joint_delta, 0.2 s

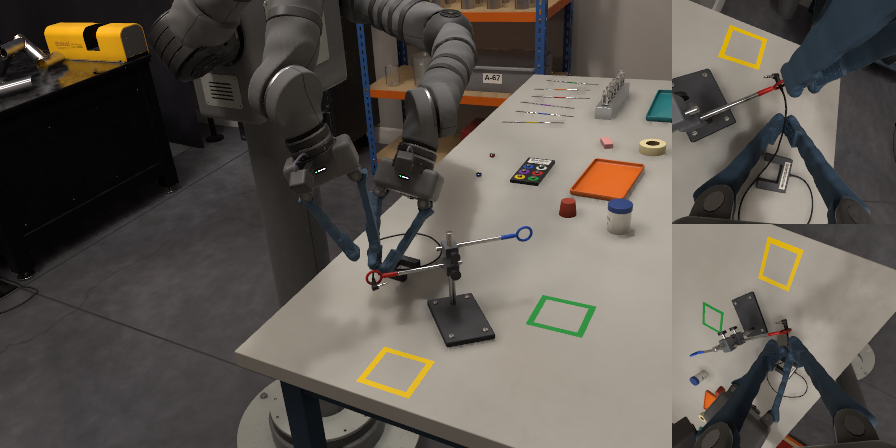R joints 133 -9 141 117 68 54 -50, 494 -382 123, 29 13 -95, -77 -55 -32, 16. L joints 79 -14 -92 58 -98 61 -31, 488 -333 61, -8 -59 -81, -98 -11 18, 1. Camera 1012 -1060 617, -56 68 -47, 80 58 -12

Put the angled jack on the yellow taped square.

R422562449308288675583540 L499490502480504504486499
